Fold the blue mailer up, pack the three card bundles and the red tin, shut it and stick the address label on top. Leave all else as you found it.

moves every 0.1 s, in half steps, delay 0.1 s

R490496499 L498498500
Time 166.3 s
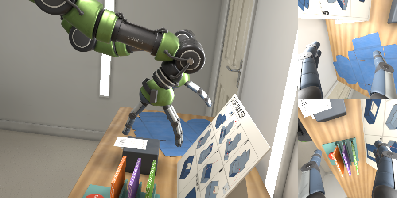C516 R509582456500600500597500475126t500425646i512574647m488574647e444496454 L541582521546588488415548522126t500575645i512426647m488426647e446530546

Lt500502499i500498499m500498499
Lt500510495i500490495m500490495
Lt500520488i500480489m500480489
Lt500524483i500475484m500475484
Lt500519486i500480486m500480486
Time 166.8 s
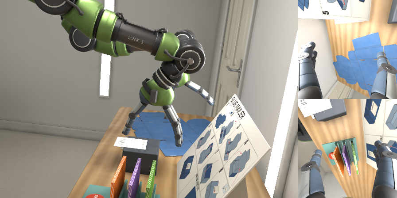C516 R509582456500600500597500475126t500425646i512574647m488574647e444496453 L541582521546588488415548522126t500588639i512413640m488413640e446530546

Lt500511491
hold
L496498500
hold
Rt500498499i500503499m500503499
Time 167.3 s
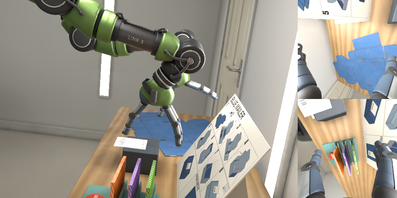C516 R509582456500600500597500475126t500425646i512574647m488574647e444496453 L541582521546588488415548522126t500603627i512398629m488398629e446530546

Rt500490495i500510495m500510495
Rt500480488i500520488m500520488
Rt500476483i500524484m500524484
Rt500481486i500520486m500520486
Rt500489491
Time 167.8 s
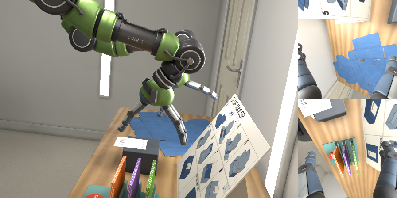C516 R509582456500600500597500475126t500408636i512590638m488590638e444496453 L541582521546588488415548522126t500603627i512398629m488398629e446530546

hold
hold
Ri500501499m500501499
R494498499498500498500
R504504500495504491500
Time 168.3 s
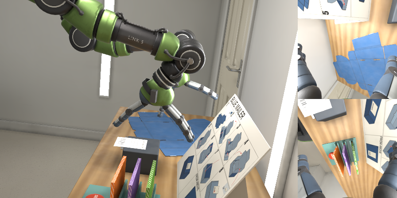C516 R509582456500600500597500475126t500397627i512602629m488602629e444496453 L541582521546588488415548522126t500603627i512398629m488398629e446530546

R518514500488510483500
R530520499480516474500
R536522498477520468500
R534518497479520466500
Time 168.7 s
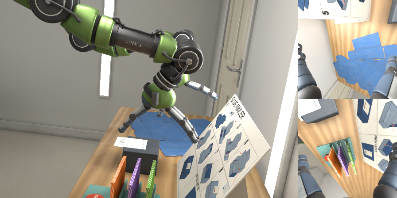C516 R513585456509599492595489469126t500397627i512601629m488601629e442501455 L541582521546588488415548522126t500603627i512398629m488398629e446530546

R526510499485516472500
R514504499492510481500
hold
R498500500498502496500
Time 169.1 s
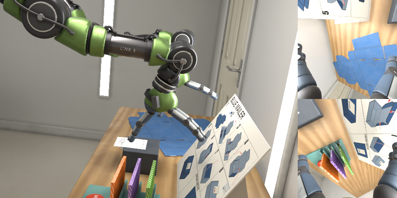C516 R518587455522596483589473463126t500397627i512601629m488601629e436511457 L541582521546588488415548522126t500603627i512398629m488398629e446530546

hold
hold
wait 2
R494496499
R492494499
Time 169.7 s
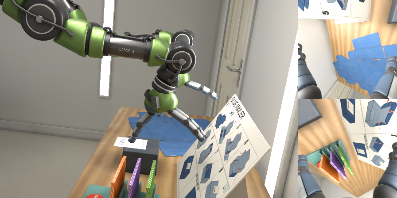C516 R519587455523596482588472463126t500397627i512601629m488601629e436512457 L541582521546588488415548522126t500603627i512398629m488398629e446530546

R490494499
hold
hold
hold
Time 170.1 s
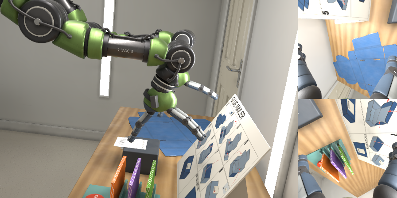C516 R518587455523596482588472463126t500397627i512601629m488601629e435514457 L541582521546588488415548522126t500603627i512398629m488398629e446530546

hold
R507490491503496492500t500506504i500493504m500493504 L498506496497504492500t500493504i500507504m500507504
R520480482504492482500t500513509i500487508m500487508 L497514490494508483500t500487509i500513508m500513508
R533462467507484469500t500513509i500487508m500487508 L486524483490518475500t500487509i500512508m500512508
R540446456510476459500t500512508i500488508m500488508 L474530473487526469500t500488509i500512508m500512508
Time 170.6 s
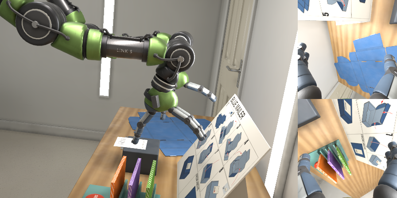C516 R520585454529594484588467465126t500405633i512593634m488593634e434515456 L541584520550585485418553523126t500594633i512406634m488406634e444532546

R540434444511470451500t500512508i500488508m500488508 L463532470485532466500t500487509i500510507m500510507
R534434437509464445500t500511508i500488508m500488508 L459530470487534467500t500488508i500514509m500514509
R523450430502460442500t500510506i500490506m500490506 L462522476489528473500t500497502i500504502m500504502
R511472427494458439500t500505502i500495502m500495502 L470516483492522479500t500490504i500510504m500510504
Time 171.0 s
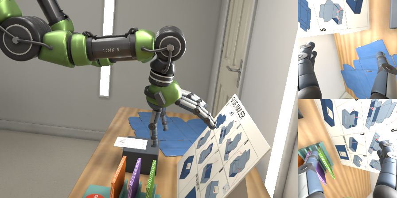C516 R528575445556583497580445477126t500419642i512580643m488580643e426524451 L536589515561573469434568532126t500580643i512419643m488419643e432541549

R501492428488458441500t500504502i500497501m500497501 L483508490t500498501i500503501m500503501
R493504431484462442500t500506503i500496502m500496502 L490504495t500489505i500508504m500508504
R490506443485470452500t500501501i500499501m500499501 Lt500500501i500499500m500499500
R488506459485478464500 Li500501501m500501501
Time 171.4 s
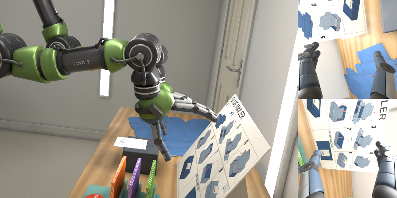C516 R529573434579560509561421498126t500425645i512575646m488575646e413536445 L533590513563568462442573535126t500574646i512425646m488425646e425545551

R492500477
R495500489495494489500
hold
hold
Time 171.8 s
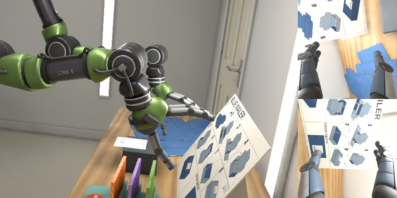C516 R528573429585551512551414507126t500424645i512575646m488575646e406540444 L533590513563568462442573535126t500576645i512425646m488425646e425545551

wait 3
R498498502
R500500502 L496496502
hold
hold
L498498500
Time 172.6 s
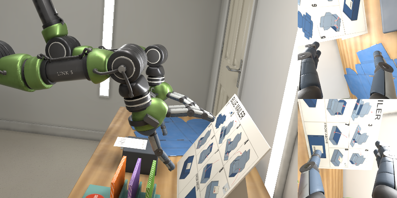C516 R529573429585551512550414507126t500424645i512575646m488575646e406540444 L533590513563568462442573535126t500576645i512425646m488425646e425545551

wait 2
B500502501
B500510503
B501521505
B501532508
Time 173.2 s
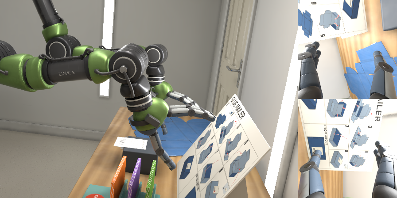C516 R530574432585551513550414507126t500424645i512575646m488575646e407540445 L534590516563568463441573535126t500576645i512425646m488425646e425545553

B501541510
B502549513
B502556514
B501561516
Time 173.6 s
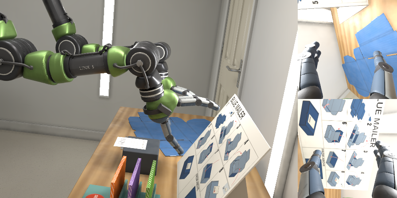C516 R538573457585551516550414509126t500424645i512575646m488575646e413540463 L539590541564568465440573532126t500576645i512425646m488425646e429545571

B501564516
B502565517
B502565517
B501562516
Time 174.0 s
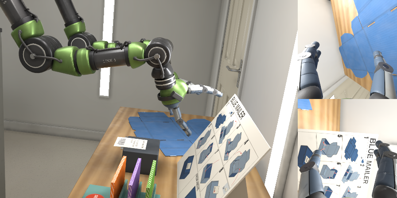C516 R548573493584551520549414511126t500424645i512575646m488575646e423540492 L545590577566568468439573529126t500576645i512425646m488425646e433545601

B501557515
R496496497500500500500 B502550513
B502543511
B501534509
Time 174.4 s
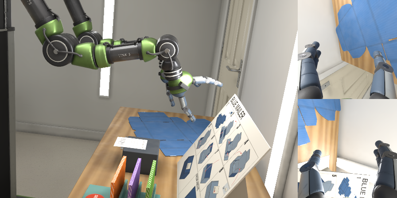C516 R555573525583551523549414514126t500424645i512575646m488575646e431540520 L548590609567568471438574526126t500576645i512425646m488425646e436545629

B500523506
B500512503
hold
hold
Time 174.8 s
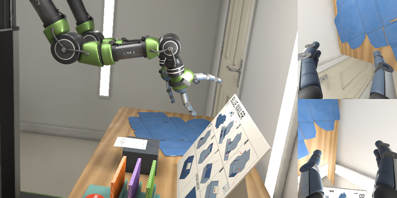C516 R557573536583551524549414515126t500424645i512575646m488575646e433540532 L549590620568568472437573525126t500576645i512425646m488425646e436545641

hold
hold
R499498506
hold
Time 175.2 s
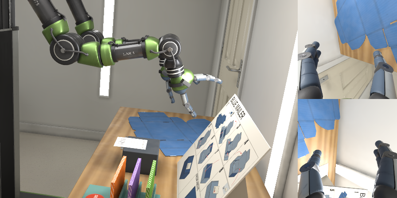C516 R557573535583551524549414514126t500424645i512575646m488575646e434540532 L549590618568568472437573526126t500576645i512425646m488425646e436545641

hold
hold
hold
hold
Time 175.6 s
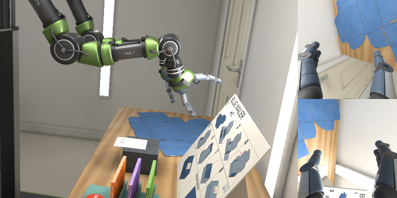C516 R557573536583551524549414514126t500424645i512575646m488575646e434540532 L549590619568568472437573526126t500576645i512425646m488425646e436545641

R498508500e504506499 L498508500e504508499
R498520501e504520499 L498520501e504520499
R498530501e504530499 L498530501e504530499
R498526501e504526499 L498526501e504526499
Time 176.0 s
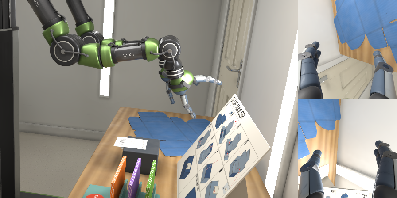C516 R557575536583551524549414514126t500424645i512575646m488575646e434541532 L549592619568568472437573526126t500576645i512425646m488425646e437546641

hold
L498504500
hold
hold
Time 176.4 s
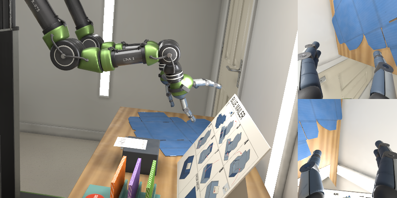C516 R557578536583551524549414514126t500424645i512575646m488575646e433545532 L549595619568568472437573526126t500576645i512425646m488425646e436550641

R498498500 E493502
E472507
E445514
E426519
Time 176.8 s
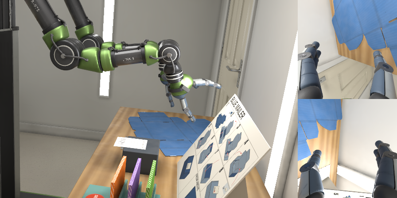C516 R557578536583551524549414514126t500424645i512575646m488575646e434545532 L549595619568568472437573526126t500576645i512425646m488425646e436550641

E428519
E451513
hold
hold
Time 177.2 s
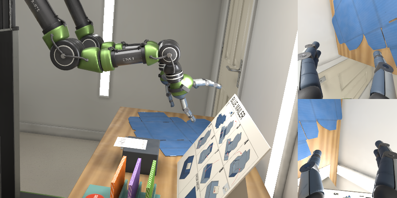C516 R557578535583551524549414514126t500424645i512575646m488575646e434545532 L549595619568568472437573526126t500576645i512425646m488425646e436550641

hold
hold
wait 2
R508516503 L495520509
R521536506 L492542515
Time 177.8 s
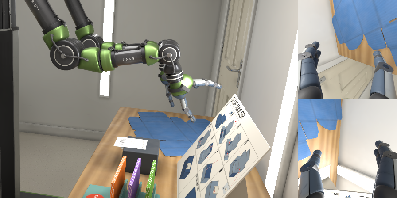C516 R557578536583551524549414514126t500424645i512575646m488575646e434545532 L549595619568568472437573526126t500576645i512425646m488425646e436550641

R537566510500498500500 L490558519500498498500
R545588511 L490558515
R541596510 L489550509
R527590507 L490538503
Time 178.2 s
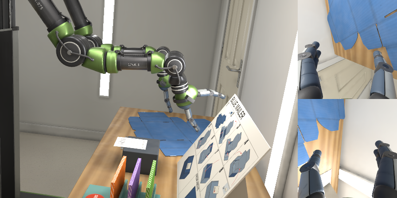C516 R564590537582551525549414515126t500424645i512575646m488575646e438542532 L548604622568567472437574525126t500576645i512425646m488425646e435551642

R510574503 L492520501
R500556500 L494508501
R494542499
R492530499
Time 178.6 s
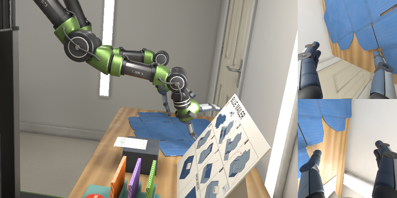C516 R566602538582551525549414515126t500424645i512575646m488575646e444537532 L547608622569567472438574525126t500576645i512425646m488425646e434551642

R484518500 L494500499500502500500
R474508501500502500500 L487500495
R456502503500506500500 L475498493500506500500
R438498505500508500500 L464498488500508500500
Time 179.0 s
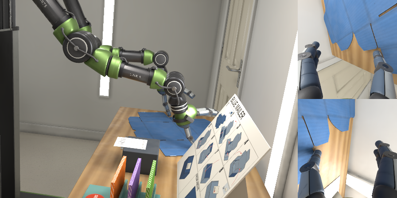C516 R564605538582551525549414514126t500424645i512575646m488575646e444538532 L546608622568567472438574526126t500575646i512425646m488425646e433552642

R420498507500510500500 L454498487500510500500
R412498506500510498500t500499500 L450498487500510500500t500501499
R412498504500512498500 L451498491500512500500
R414500501500512500500 L453498495500512500500
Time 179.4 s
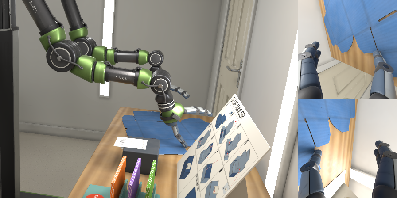C516 R551605538584551520549414512126t500425645i512575646m488575646e430547533 L539608620567568468439574529126t500576645i512425646m488425646e427554642

R417500499500512500500 L455500497500512500500
R419500497500512500500t500498499 L454500501500512500500
R417500497500512500500 L454500501500512500500
R417500497502512500500 L454498499500512500500
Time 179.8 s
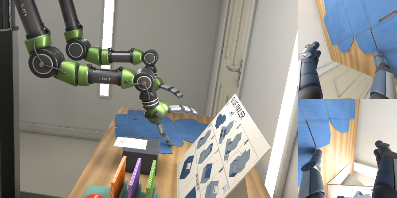C516 R538605538585551514550414509126t500425646i512575646m488575646e415554535 L532608619564568464441574534126t500576645i512425646m488425646e421556643

R417500499502512500500 L454498499500512500500
R417500499500512500500 L453498497500512500500
R417500499500512500500t500497499 L454500499500512500500
R417500499500512500500 L453500497500512500500
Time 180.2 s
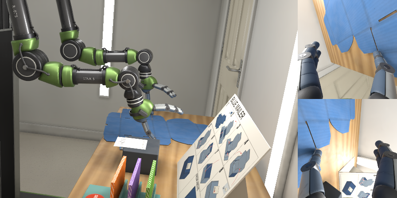C516 R525605537586551508551414505126t500425645i512575646m488575646e401558535 L524608619561568459444574538126t500576645i512425646m488425646e414558644

R417500499500512500500 L451500497500512500500
R419498499500512498500 L453498497498512500500
R423498498500512498500 L455498497498512500500
R432498499500510500500t500498498 L460498498500510500500
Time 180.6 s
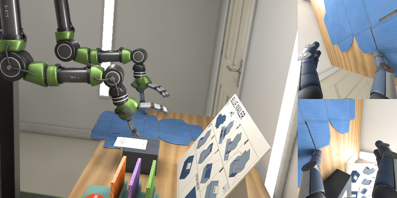C516 R511605537586551502551414501126t500424645i512575646m488575646e387560536 L516608618558568455446574541126t500576645i512425646m488425646e408559644

R448500500500508500500 L470500497500508500500
R466500500 L480500498
R482500500 L488500499500504500500
R490500501500502500500
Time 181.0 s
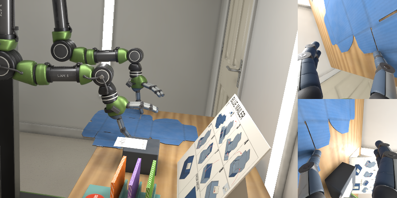C516 R503605537586551498551414499126t500424644i512575646m488575646e378560536 L512608618556568453448574543126t500576645i512425646m488425646e404559645

Rt500499500
hold
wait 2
R500500500 L502498500
R506500499 L506498499 B497500500
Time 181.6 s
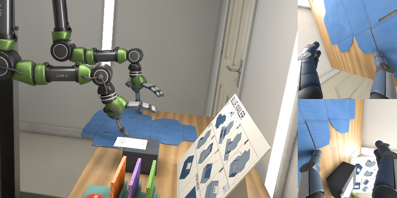C516 R502605537586551498551414499126t500424645i512575646m488575646e377560536 L511608618556568452449574544126t500576645i512425646m488425646e403559645

R512498499 L512498499 B494500500
R516498498 L516498498 B492500500
R520498498 L520498496 B490500500
R528498497 L526498495 B488500500
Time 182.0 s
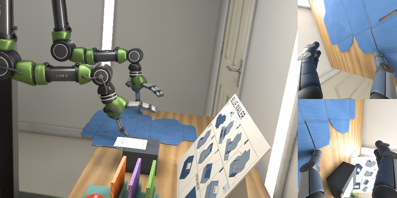C516 R502605537586551498551414499126t500424645i512575646m488575646e376560536 L511608618556568452449574544126t500576645i512425646m488425646e403559645

R532498497t500498500 L532498497 B486500500
R534500496 L534498496 B485500500
R536500496 L536498496 B485500500
R536500496 L536498496 B486500500
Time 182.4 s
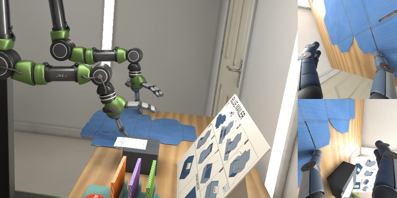C516 R502605537586551498551414499126t500424646i512575646m488575646e376560537 L510608618556568452449574544126t500576645i512425646m488425646e402559645

R534500496 L534500496 B486500500
R532500497 L532500497 B488500500
R526498497t500498498 L526498497 B490500500
R520500496 L520498498 B492500500
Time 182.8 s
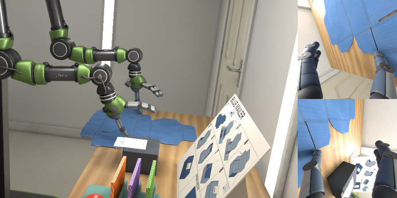C516 R502605537586551498551414499126t500424646i512575646m488575646e376559537 L511608618556568452449574544126t500576645i512425646m488425646e402557645

R516498496 L516498498 B494500500
hold
hold
R500500500
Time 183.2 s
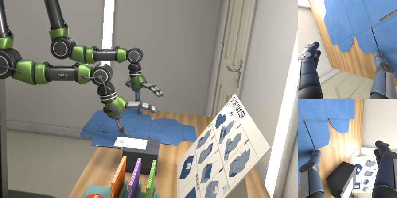C516 R502605537586551498551414499126t500423644i512575646m488575646e377559538 L511608618556568452449574544126t500576645i512425646m488425646e403557645

Rt500501500
Rt500501501
hold
hold
hold
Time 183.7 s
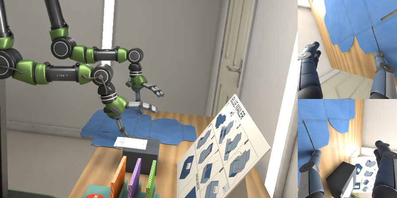C516 R502605537586551498551414499126t500424645i512575646m488575646e377559538 L511608618556568452449574544126t500576645i512425646m488425646e403557645

hold
R500484500t500503501i500498501m500498501 L502482500
R502472502498498500500t500505502i500496502m500496502 L506468499500502500500
R495470511492496503500t500508503i500493503m500493503 L510462501496508498500
R484478520486490504500t500507503i500493502m500493502 L511468505492516497500
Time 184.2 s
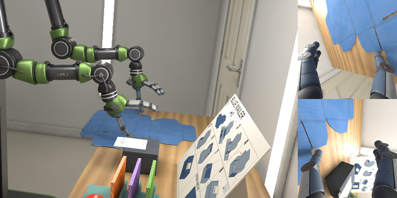C516 R503603537586551498551414499126t500427646i512572647m488572647e377559538 L512605618556568452449574544126t500576645i512425646m488425646e404556645

R466490536475484507500t500499500i500501500m500501500 L511476511483528492500
R447502552463476510500t500501500i500499500m500499500 L512486515476542486500
R427510570451466513500t500502500i500499500m500499500 L512492519468554479500
R413516584441458516500t500504501 L512494519463560474500
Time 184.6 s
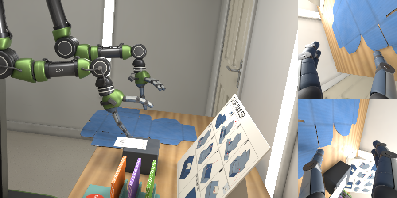C516 R497602543584555498554418518122t500430648i512569648m488569648e374559538 L514601619549560436460580545126t500576645i512425646m488425646e407556647

R400520593433454517500t500503501 L512492519460562468500
R394522596431450516500t500494497i500505498m500505498 L508490517460562464500
R392526596431446514500 L506488515461560458500
R390528594433444511500 L504488514461556456500
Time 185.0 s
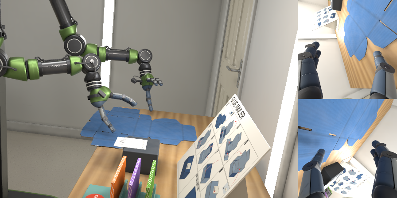C516 R480606559578562498550438560121t500431647i512569648m488569648e367560538 L516600621529535411490594533126t500576645i512425646m488425646e415552652

R387530593434442507500 L501488512465550452500
R389530591438440505500t500499500 L499486510467544453500
R394528584444442502500 L497488508473534459500
R406524575450446501500 L497488506480524468500
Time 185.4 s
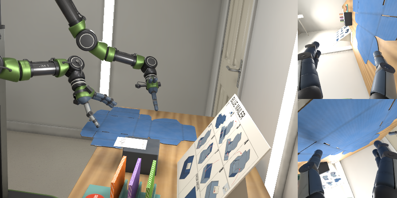C516 R462611575576565500527469591126t500426645i512572647m488572647e362559533 L516597623507509401522597511126t500576645i512425646m488425646e427546658

R424524557460456500500
R442522542472466499500 L498496500497506490500
R464524524484480500500
R479528514492488501500
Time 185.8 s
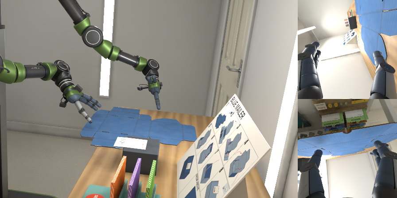C516 R450615584576565503503491600126t500426645i512572647m488572647e361559530 L516596623500503400534594502126t500576645i512425646m488425646e433541661

R492532505
R498534502498498500500
R504534500
R506532499
